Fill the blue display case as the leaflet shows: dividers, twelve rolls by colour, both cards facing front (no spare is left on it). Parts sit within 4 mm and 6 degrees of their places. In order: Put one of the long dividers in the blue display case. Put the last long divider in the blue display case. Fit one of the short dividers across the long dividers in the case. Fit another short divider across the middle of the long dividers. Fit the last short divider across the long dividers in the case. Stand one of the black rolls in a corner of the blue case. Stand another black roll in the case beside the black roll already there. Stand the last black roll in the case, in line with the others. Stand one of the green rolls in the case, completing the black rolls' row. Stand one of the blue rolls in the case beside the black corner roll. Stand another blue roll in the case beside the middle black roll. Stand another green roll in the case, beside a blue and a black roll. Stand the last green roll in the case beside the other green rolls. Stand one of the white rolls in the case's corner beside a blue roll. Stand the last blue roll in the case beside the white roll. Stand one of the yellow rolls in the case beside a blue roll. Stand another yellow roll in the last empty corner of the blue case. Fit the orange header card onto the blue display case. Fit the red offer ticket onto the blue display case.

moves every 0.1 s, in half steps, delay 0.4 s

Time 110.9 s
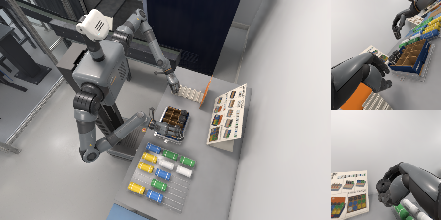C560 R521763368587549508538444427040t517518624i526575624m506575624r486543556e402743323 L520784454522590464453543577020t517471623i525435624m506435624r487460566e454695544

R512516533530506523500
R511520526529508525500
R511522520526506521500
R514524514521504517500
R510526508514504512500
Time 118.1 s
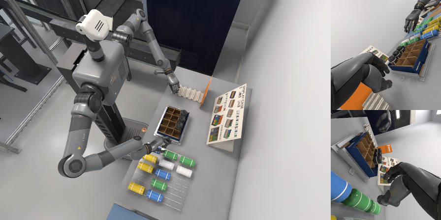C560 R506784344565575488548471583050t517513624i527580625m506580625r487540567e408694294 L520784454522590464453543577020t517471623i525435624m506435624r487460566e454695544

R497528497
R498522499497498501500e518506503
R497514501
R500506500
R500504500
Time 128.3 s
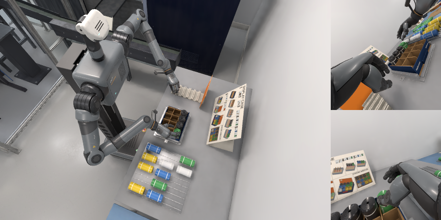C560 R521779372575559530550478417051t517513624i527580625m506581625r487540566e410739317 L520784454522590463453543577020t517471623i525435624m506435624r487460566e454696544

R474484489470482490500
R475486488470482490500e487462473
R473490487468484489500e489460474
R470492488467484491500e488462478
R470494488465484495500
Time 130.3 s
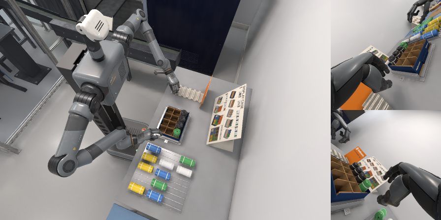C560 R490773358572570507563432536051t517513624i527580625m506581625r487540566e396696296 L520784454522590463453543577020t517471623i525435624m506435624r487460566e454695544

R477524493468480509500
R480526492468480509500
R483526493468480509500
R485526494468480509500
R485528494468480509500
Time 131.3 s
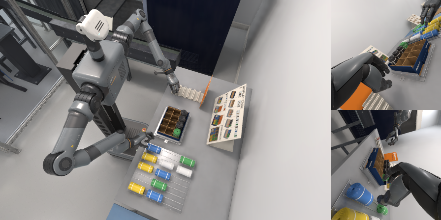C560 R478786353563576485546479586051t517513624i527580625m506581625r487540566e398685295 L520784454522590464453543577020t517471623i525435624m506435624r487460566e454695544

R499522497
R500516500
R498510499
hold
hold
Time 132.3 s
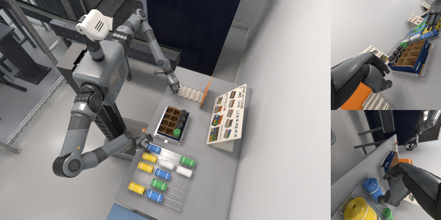C560 R476797352560577478534500594051t517513624i527580625m506581625r487540566e405690294 L520784454522590464453543577020t517471623i525435624m506435624r487460566e454695544

R500532500
R500526500t499502500i500498500m500498500
R500516500t500505500
R499510502t500502500i500498500m500498500
R498508499t500504500i500495500m500495500
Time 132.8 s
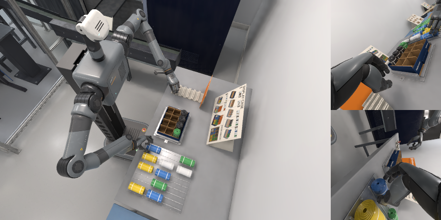C560 R476806352560577478535500594051t517513624i527580625m506581625r487540566e405697295 L520784454522590464453543577020t517471623i525435624m506435624r487460566e454695544

R498506499t500499500m500495500
Rt499500500i500498500m500499500
Rt501513498i500496499m500495498r500500499
Rt503527494i499490498m500490497r500500497
Rt504535490i499485497m500485495
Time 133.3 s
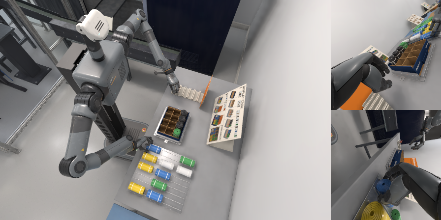C560 R476809352560577478535500594044t517516624i526577625m506577625r487540566e405701295 L520784454522590464453543577020t517471623i525435624m506435624r487460566e454695544

R500498500t503532491r500500497
R500490500t503533490i499483496m500482495r500500497
R502482501r500500497
R504470502503506499500r500500497
R509462506507512499500
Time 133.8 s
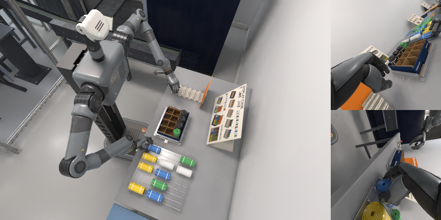C560 R476810352560577478535500594040t517519623i526575624m506576624r487540564e405701295 L520784454522590464453543577020t517471623i525435624m506435624r487460566e454695544

R511458509512520498500t504533490r500501497
R513458512517528496500
R513460516519530495500
R514462519522528494500r500501499
R517462522523528492500
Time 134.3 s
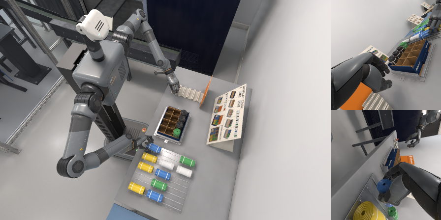C560 R477803352559577477541496591040t517519623i526575624m506576624r487540560e405697295 L520784454522590464453543577020t517471623i525435624m506435624r487460566e454695544

R519462523523526492500
R520464525525524493500
R520464530527524492500
R520466530528524490500
R522466531528522490500e489534511
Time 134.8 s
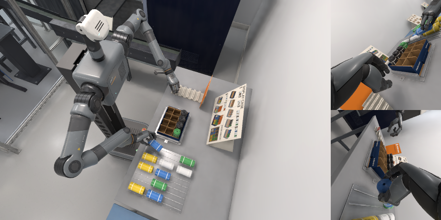C560 R481792357556579477564477574040t517519623i526575624m506576624r487542557e402697295 L520784454522590464453543577020t517471623i525435624m506435624r487460566e454695544

R522468535527520492500
R524470536529518492500
R524472536530518491500
R525472538529520492500
R525472540531518493500
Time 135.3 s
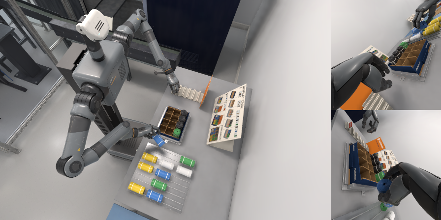C560 R487783366558580485575455549040t517519623i526575624m506576624r487542557e401703296 L520784454522590464453543577020t517471623i525435624m506435624r487460566e454695544

R525474540531518493500
R527478539530518495500
R527478539532518496500
R527480539532516496500
R526482541532516496500
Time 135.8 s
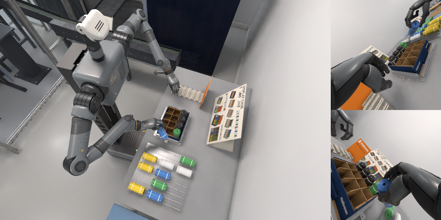C560 R494775377561579497578440520040t517519623i526575624m506576624r487542557e401715301 L520784454522590464453543577020t517471623i525435624m506435624r487460566e454695544

R526484541531518498500
R526484541532518500500
R527486539532518500500
R527490539532518500500
R525492538532518500500
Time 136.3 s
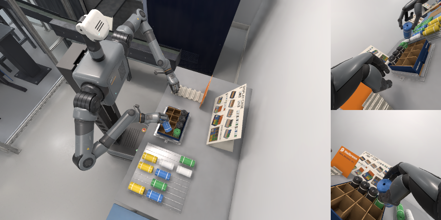C560 R502770388564576510576437487040t517519623i526575624m506576624r487542557e403730310 L520784454522591464453543577020t517471623i525435624m506435624r487460566e454695544

R524492536532518502500
R525494534529518503500
R525498534528520505500
R524500531530520506500
R525502529530520506500
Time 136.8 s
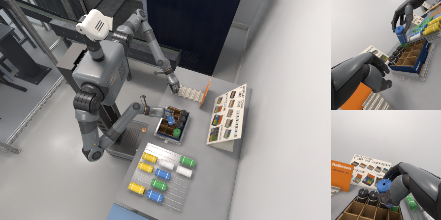C560 R509767399567571522572446456040t517519623i526575624m506576624r487542557e406744324 L520784454522591464453543577020t517471623i525435624m506435624r487460566e454695544

R524504527527522507500
R520506525527522509500
R519508523527524509500
R520512521526524511500
R518514518524526510500
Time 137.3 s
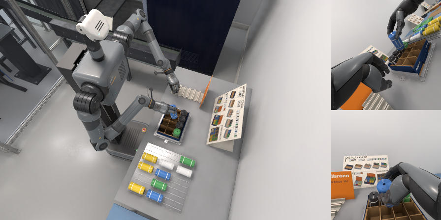C560 R516767408568568528563466430040t517519623i526575624m506576624r487542557e409753341 L520784454522591464453543577020t517471623i525435624m506435624r487460566e454695544

R516516515521526511500
R514520512518522509500
R514522508514516508500
R508520501507510505500
R503518499
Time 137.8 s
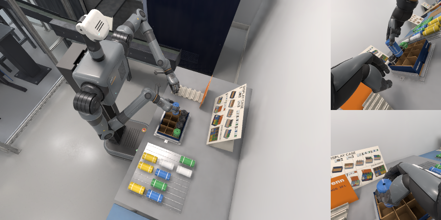C560 R522770414568567529546491412040t517519623i526575624m506576624r487542557e413757359 L520784454522591464453543577020t517471623i525435624m506435624r487460566e454695544

R498514499
R498508499
hold
R500500500
hold
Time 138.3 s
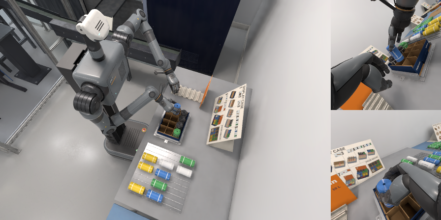C560 R524776415568568527536500407040t517519623i526575624m506576624r487542557e414758368 L520784454522590464453543577020t517471623i525435624m506435624r487460566e454695544

hold
R505500504501500498500
R508504507
R507508505
R502512501
R500518500
R498526499
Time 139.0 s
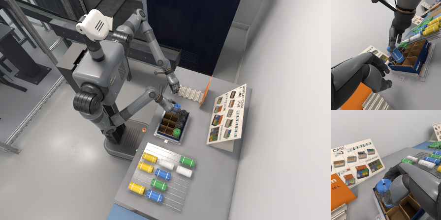C560 R524777416568568527536500407040t517519623i526575624m506576624r487542557e415758368 L520784454522590464453543577020t517471623i525435624m506435624r487460566e454695544

R498536499
R498544499
R498542499
R498534499t502526493i499488498m500487496r500501499
R498522499t500509499i500496500m500495499r500501500
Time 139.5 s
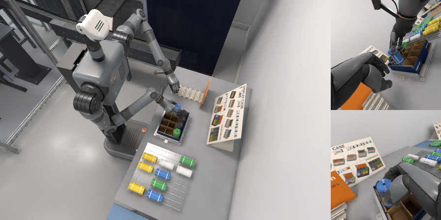C560 R525781416569568527536500407040t517519623i526575624m506576624r487542557e415758368 L520784454522590463453543577020t517471623i525435624m506435624r487460566e454695544

R498512499t500499500i500501500m500501500r500499500
R500506500t500499500i500501500m500501500r500499501
Rm500501500
Rt501501500
hold
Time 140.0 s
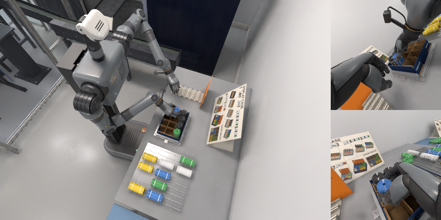C560 R525791416569568527536500407041t517518623i526575624m506576625r486543557e415758368 L520784454522590464453543577020t517471623i525435624m506435624r487460566e454695544

Rm500498500r500499509
Rt500505500i500498500
Rt500502500i500499500m500499500r500500502
R500502500t500499500i500501500m500501500r500501494
R500500500t500498500m500502500r500501493
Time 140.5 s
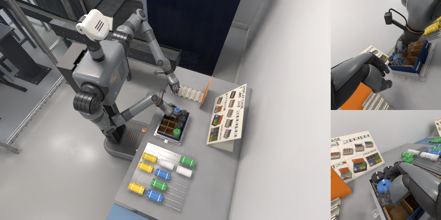C560 R525792416569568527536500407045t517516624i526577624m506578625r487542557e415758368 L520784454522590463453543577020t517471623i525435624m506435624r487460566e454695544

R498494499t500498500i500502500m500502500
R499480497499498497500t500497500i500503500m500502500
R498466495497494497500t500498500i500502500
R496458490495488491500
R494458483489480485500i500501500r500499503
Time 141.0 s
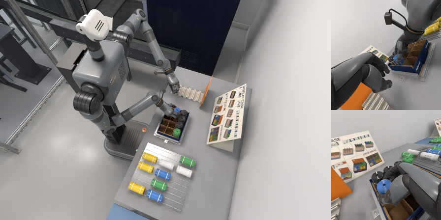C560 R525792416569568527536500407046t517515624i526577625m506578625r487541559e415758368 L520784454522590463453543577020t517471623i525435624m506435624r487460566e454695544

R493462475482474482500r500499505
R491464468480474481500r500499506
R490468466478476480500r500500505
R490470461475476481500r500500504
R488474456472478484500
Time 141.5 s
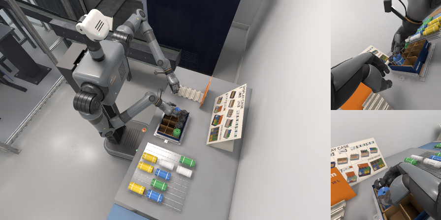C560 R524783414570564530545493411050t517513624i527579624m506580625r487541558e412758362 L520784454522590463453543577020t517471623i525435624m506435624r487460566e454695544

R485478453472480484500
R484480448469482485500
R484482444469484487500
R483486441468484489500
R479488440468486489500
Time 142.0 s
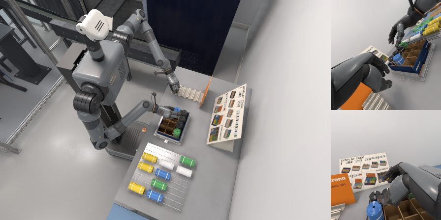C560 R522774404573560533560465428051t517513624i527580624m506580625r487540566e409753341 L520784454522590463453543577020t517471623i525435624m506435624r487460566e454696544

R480490438465486490500
R481492434464488492500
R480494432465488495500
R479498431465488496500
R479500431462488498500
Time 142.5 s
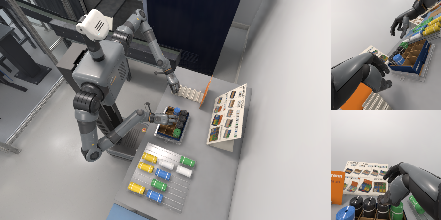C560 R517770389576560527564440453051t517513624i527580624m506580625r487540566e403743322 L520784454522590463453543577020t517471623i525435624m506435624r487460566e454696544

R479502431463488500500
R479506431463490500500
R479508429465490501500
R479508429464488503500
R479510429464488505500
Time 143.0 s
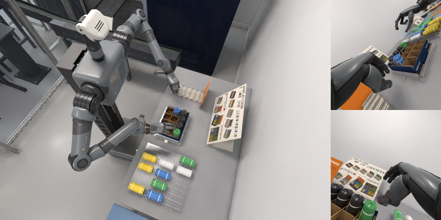C560 R511768370576563515565425485051t517513624i527580624m506580625r487540566e398725307 L520784454522590463453543577020t517471623i525435624m506435624r487460566e454696544

R480512432464488505500
R480514433465486507500
R480516433467486508500
R481518436467486508500
R482520439466486510500
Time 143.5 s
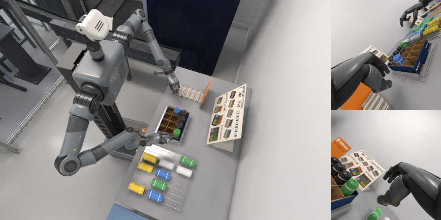C560 R505771350574567501566427519051t517513624i527580624m506580625r487540566e394706298 L520784454522590463453543577020t517471623i525435624m506435624r487460566e454696544

R483520441466484510500
R484522444468482511500
R484524448469482513500
R487524452471482514500
R488526456471480512500
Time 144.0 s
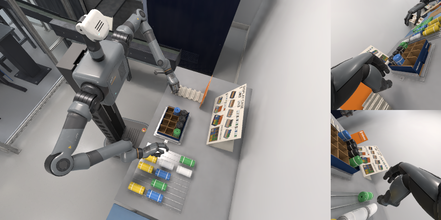C560 R500775332570571488566444550051t517513624i527580624m506580625r487540566e394691296 L520784454522590463453543577020t517471623i525435624m506435624r487460566e454695544

R488528461473478513500
R489528463472476515500
R491530468475474514500
R493530474476474512500
R495530481480476511500
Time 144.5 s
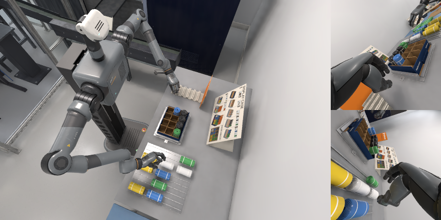C560 R496782318565573479559469575051t517513624i527580624m506580625r487540566e395685295 L520784454522590463453543577020t517471623i525435624m506435624r487460566e454695544

R498530488485478511500
R500530496489484506500
R500526500
R499518502
R497510501
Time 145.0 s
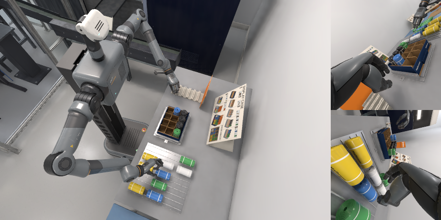C560 R493790310561576477541494591051t517513624i527580624m506580625r487540566e399686294 L520784454522590464453543577020t517471623i525435624m506435624r487460566e454695544

R498504499
hold
R502500501
hold
R500500500
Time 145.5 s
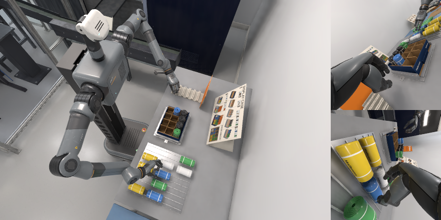C560 R493796309561576478535500594051t517513624i527580624m506580625r487540566e401690294 L520784454522590464453543577020t517471623i525435624m506435624r487460566e454695544

R499508502
R500522504
R503534503
R501540503
R500536500
R500528500
